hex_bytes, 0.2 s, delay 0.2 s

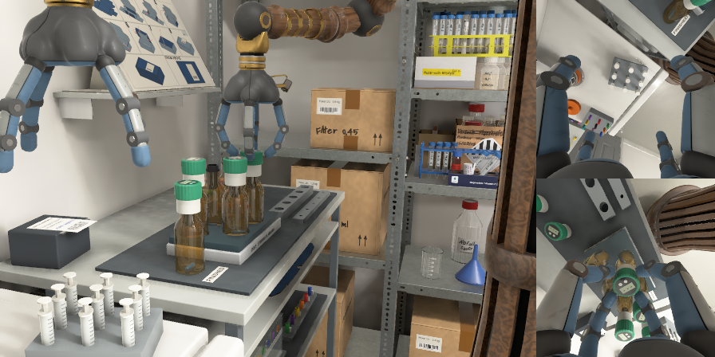R -36 183 1124, 0 100 0, -5 0 -100, 57, tips 0 -38 179, 39 0 179, 0 38 179, -39 0 179. L -254 107 668, 0 100 0, 50 0 87, 195, tips 0 110 179, 110 0 179, 0 -110 179, -110 0 179. Base. Camera 398, 0 22 98, 100 -1 0

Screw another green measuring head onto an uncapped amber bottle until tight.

7FC7F981080080346BC3180085B7FC7A380180180079880185B800801800800800800800800000800800800800800800800800800800800800800800800
